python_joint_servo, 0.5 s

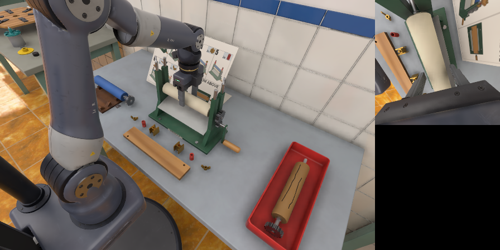R joints 0 26 87 0 67 -90, 492 3 146, 0 0 -100, 100 0 0, 62. Torso joints 393. Camera 42 -352 607, 54 42 -73, 63 -77 2
arm.servo_j([-0.005, 0.454, 1.517, 0.001, 1.168, -1.568])
arm.gripper.move(0.062)
torso.move(0.393)

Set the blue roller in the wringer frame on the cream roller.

arm.servo_j([-0.027, 0.363, 1.388, -0.003, 1.381, -1.545])
